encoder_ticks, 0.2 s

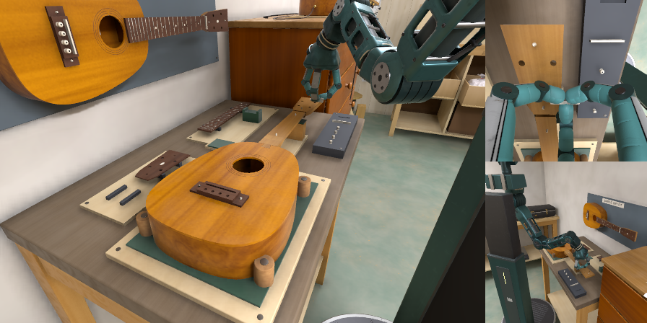R joints 101 29 90 16 -83 157, 14 -499 95, -1 1 -100, -27 96 1, 5, tips 0 -11 135, 7 4 136, -12 7 137. Torso joints 745. Base. Camera 457 192 343, -25 -83 -50, -95 30 -2
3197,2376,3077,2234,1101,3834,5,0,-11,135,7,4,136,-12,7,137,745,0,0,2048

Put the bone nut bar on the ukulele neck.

3145,2354,3112,2204,1097,3882,0,0,-10,135,5,3,134,-8,5,134,745,0,0,2048
